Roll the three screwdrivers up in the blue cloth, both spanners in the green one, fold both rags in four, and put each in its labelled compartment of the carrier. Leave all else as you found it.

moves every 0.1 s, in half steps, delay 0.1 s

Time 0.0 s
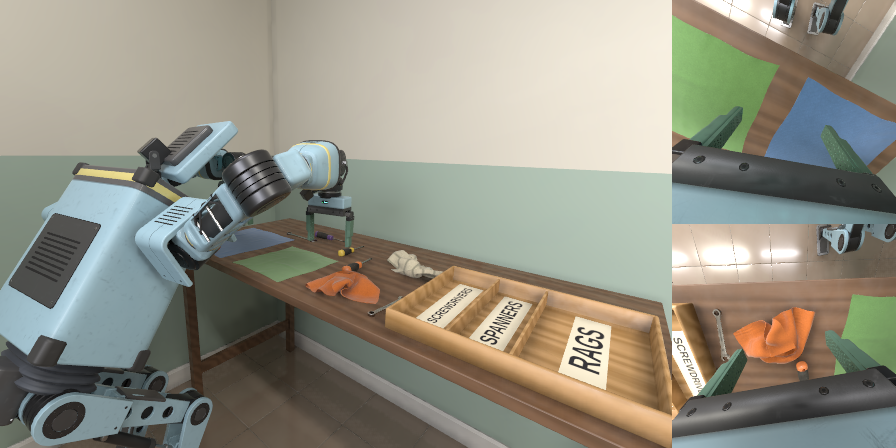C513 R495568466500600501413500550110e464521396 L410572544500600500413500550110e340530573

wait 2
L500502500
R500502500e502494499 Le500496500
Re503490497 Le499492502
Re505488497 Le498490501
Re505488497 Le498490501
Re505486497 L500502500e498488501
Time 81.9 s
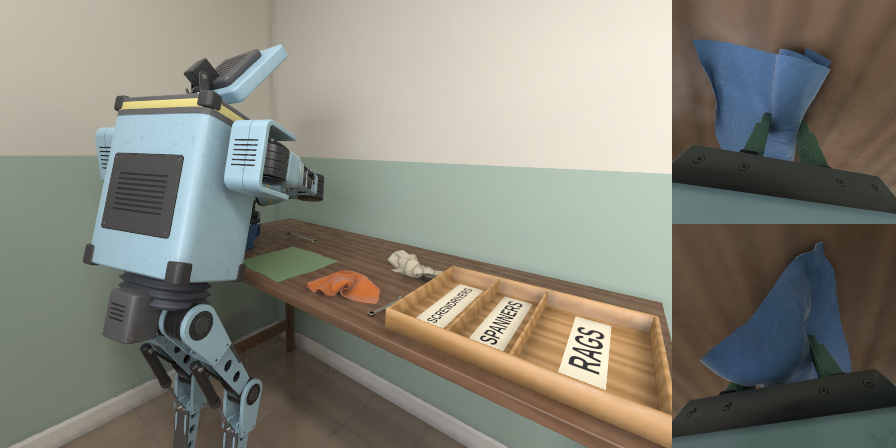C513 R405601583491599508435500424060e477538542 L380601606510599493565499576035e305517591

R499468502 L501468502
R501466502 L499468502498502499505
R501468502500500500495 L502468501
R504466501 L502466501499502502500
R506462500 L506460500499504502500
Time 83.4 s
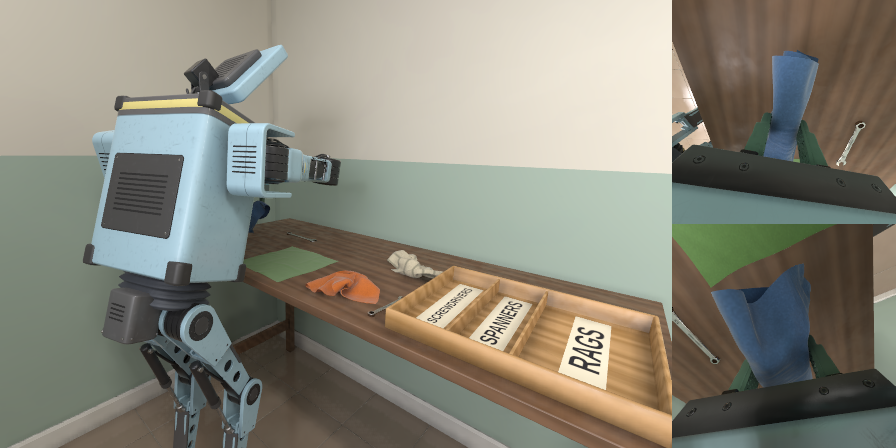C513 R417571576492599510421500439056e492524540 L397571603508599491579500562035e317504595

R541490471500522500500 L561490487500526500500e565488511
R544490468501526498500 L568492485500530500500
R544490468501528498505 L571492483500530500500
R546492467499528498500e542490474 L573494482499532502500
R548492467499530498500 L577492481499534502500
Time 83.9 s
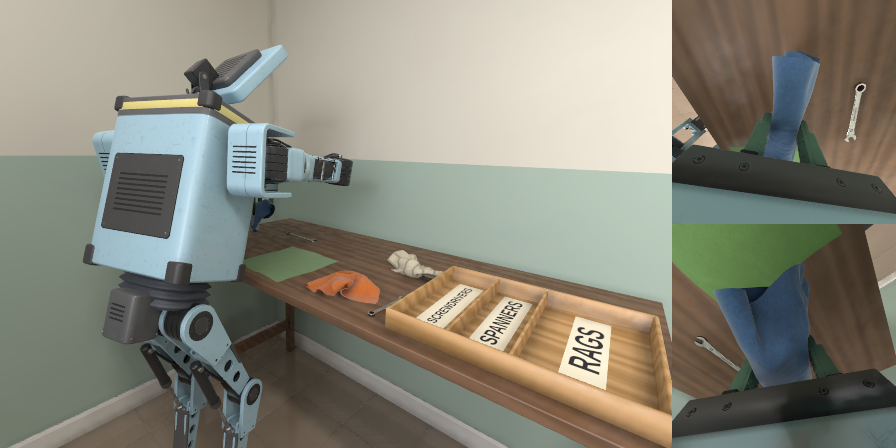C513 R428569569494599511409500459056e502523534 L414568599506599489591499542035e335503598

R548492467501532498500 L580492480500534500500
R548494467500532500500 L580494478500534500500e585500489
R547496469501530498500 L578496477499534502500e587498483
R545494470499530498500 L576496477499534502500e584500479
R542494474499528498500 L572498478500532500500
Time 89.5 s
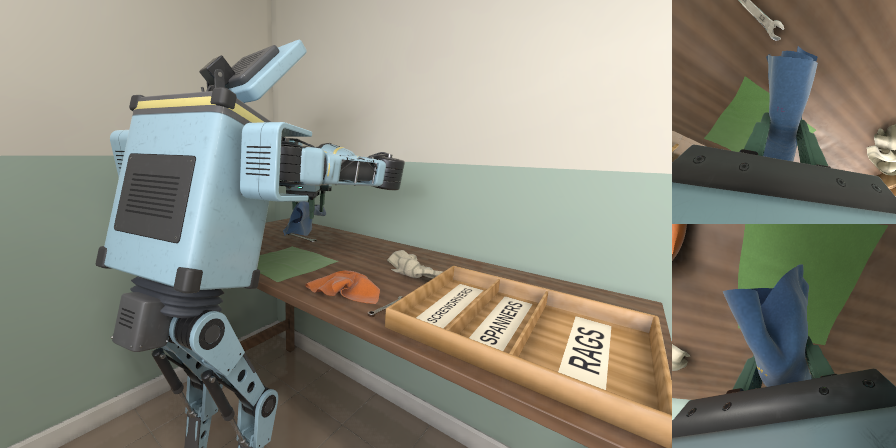C513 R472565539503599512404500526049e539521497 L481565572497599488597499475035e406507577

R501500498500500500500 B499490494
B499490494
B499490494
B499490495
R500498500501498498505 B499491495
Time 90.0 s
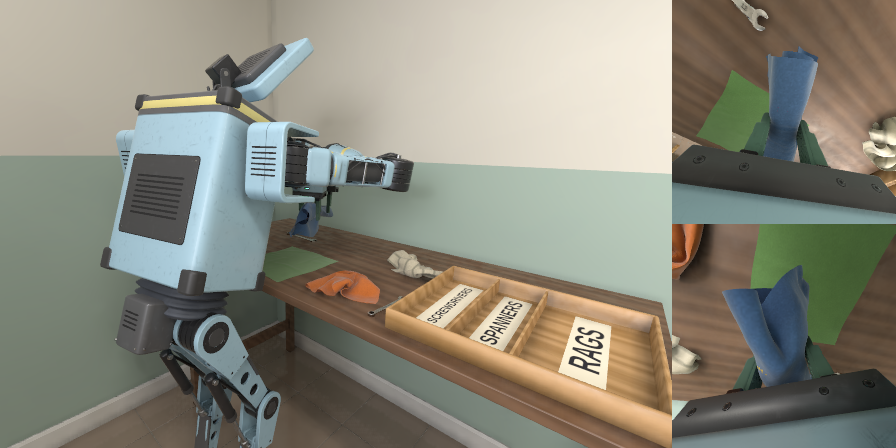C513 R479565535503599512404499529048e544522491 L488565567497599488596500472035e413507574

B499492495
B499493496
R501500498 B499494497
B500495497
hold
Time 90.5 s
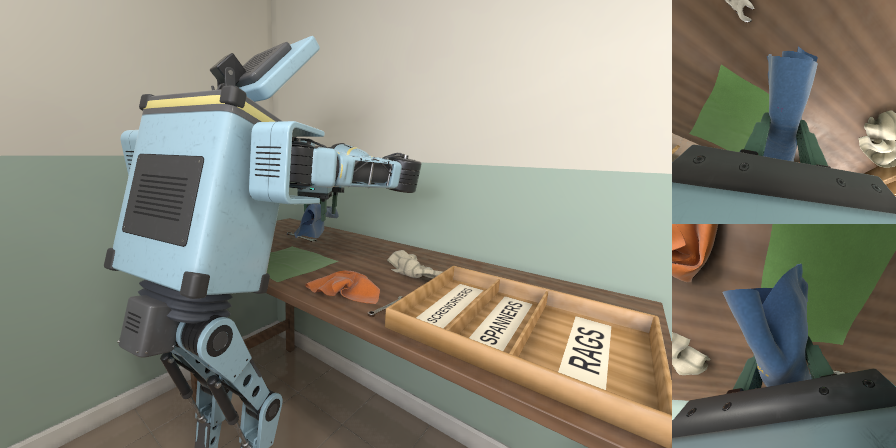C513 R483565531503599512404499530048e548522486 L493565563497599488596500471035e418507571

B500499499
B500499499
B499498499
B499497498
B500495497
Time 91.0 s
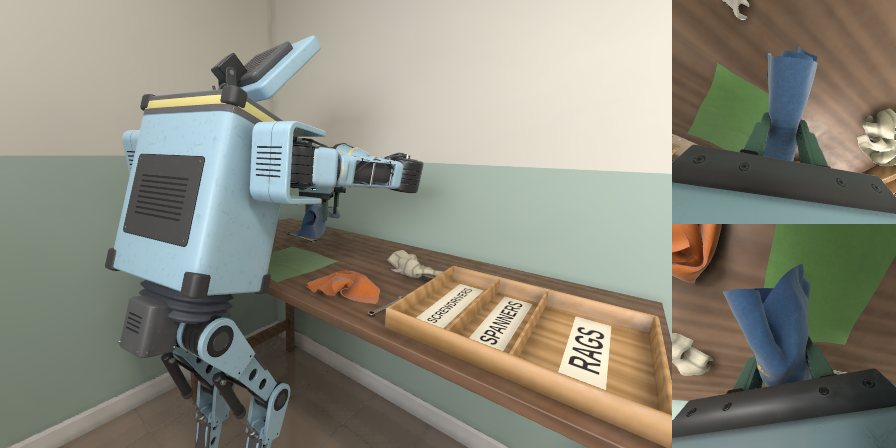C513 R484565530503599512405499530048e549522485 L495565563497599488596499470035e419507571

B500493496
B499492496
B499491495
B499491495
B499490494
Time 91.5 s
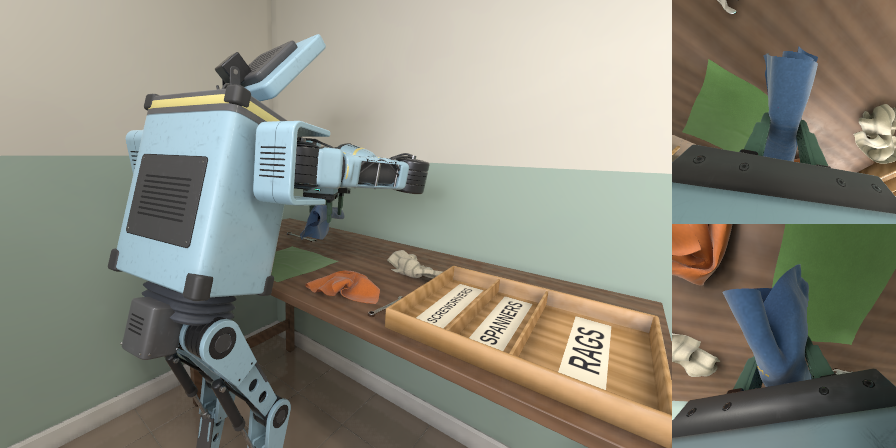C513 R489565527503599512405499531048e552522481 L499565559497599488595500469035e424507569

B499490494
B499490494
B499491494
B499491495
B499492496
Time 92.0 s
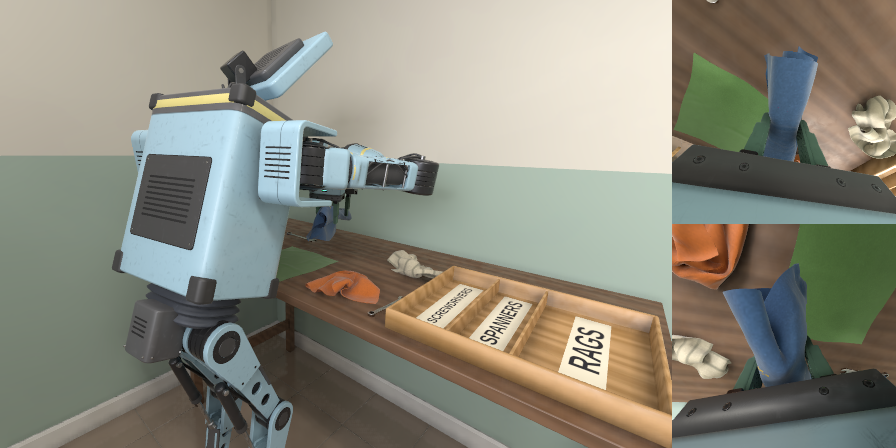C513 R494565522503599512406499534048e557522475 L506565554496599488594500467035e431507565

R500500500499500498505 B499493496
B499494496
R500498500 B499495497
hold
hold
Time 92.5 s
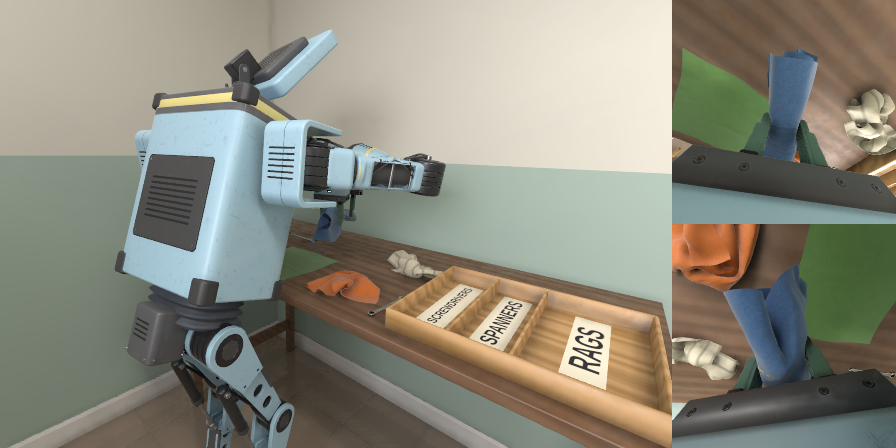C513 R498565519504599512406500535048e560522471 L510565550496599488594500465035e435507563

B500499499
B500498498
B500496498
B500494497
B499493496
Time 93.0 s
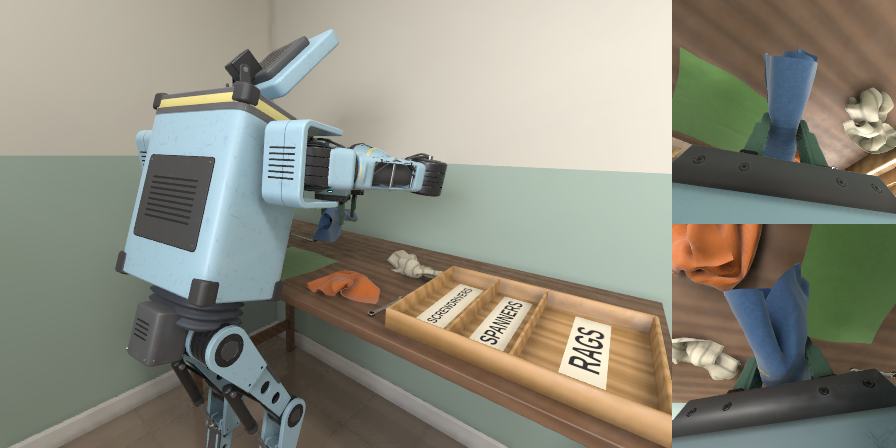C513 R499565518504599512407500535048e561522469 L511565550496599488594499465035e436507562

B499493496
B499492495
L498500501499502502505 B499491495
R502500499 L500500500 B499490494
R502500499500500500505 B499489494
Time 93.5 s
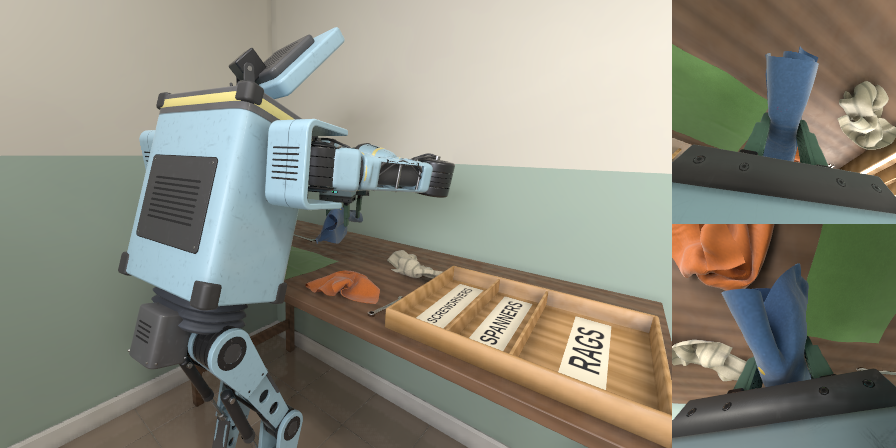C513 R503565514504599512407500537047e564522464 L516565545496599488593499464035e441507559

B499490494
B499491495
R500498500499500498500 B499491495
B499492495
B499493496
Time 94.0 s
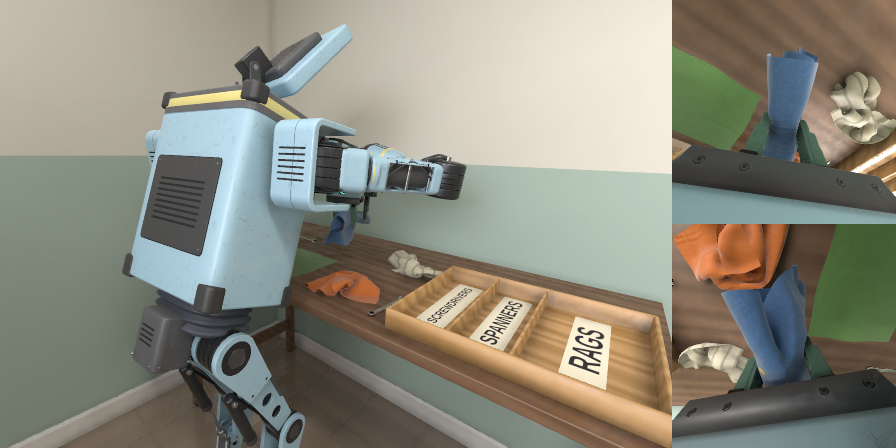C513 R509565509504599512408499539047e569522458 L522565540496599488592499462036e448507555

B500494497
R500500500 B500496497
B500497498
hold
hold
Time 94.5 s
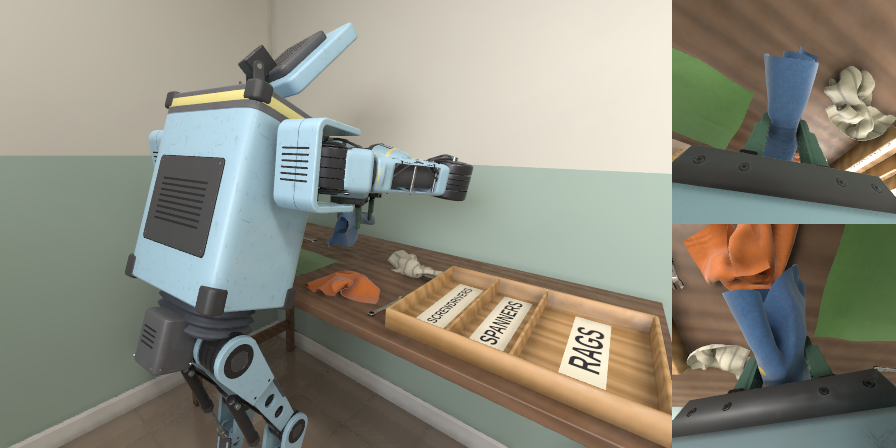C513 R512566506504599511408499540047e571522454 L526565537495599488592499460036e452507553

B499498499
B499496497
B499495496
B500493496
R500500500501500498505 B500492496
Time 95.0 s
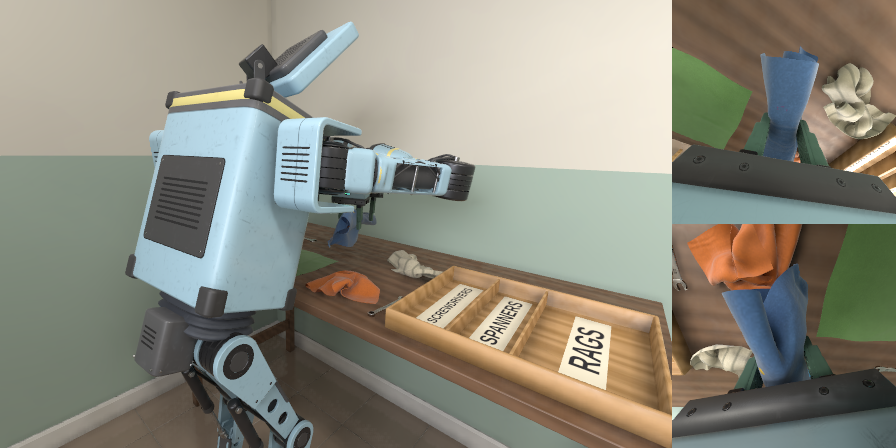C513 R513565504504599511409499541046e572522452 L527565535495599488592499460036e453507552

B499491495
B499491495
R501498496 B499490494
B499490494
B499490494
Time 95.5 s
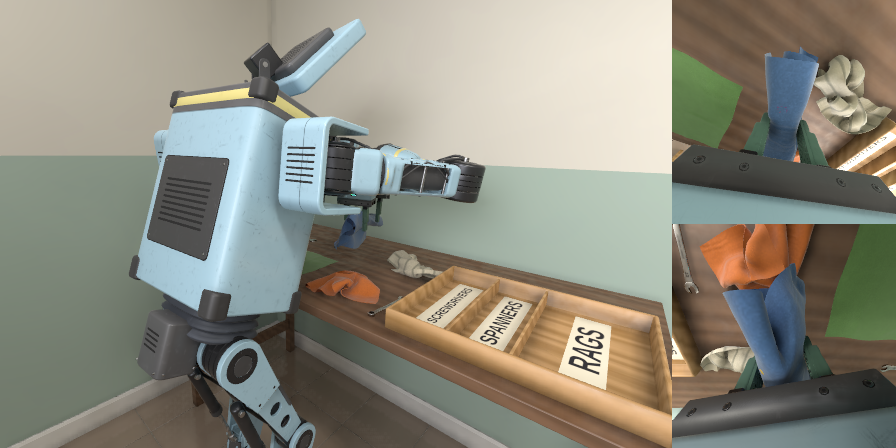C513 R518565500505599512410499543046e576522446 L533565530495599488591499458036e459507549

B499491495
B499491495
B499492495
B499493496
B499494497
